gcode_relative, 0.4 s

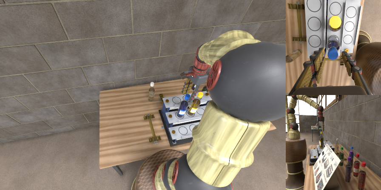R 330 -329 1129, 0 0 -100, -98 22 -1, 47. Base. Camera 41 150 1716, 55 -32 -77, -50 -87 0

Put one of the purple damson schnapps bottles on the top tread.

G91 G1 X-0.6 Y0.7 Z27.1 A-0.1 B-0.1 C0.0 S46.7
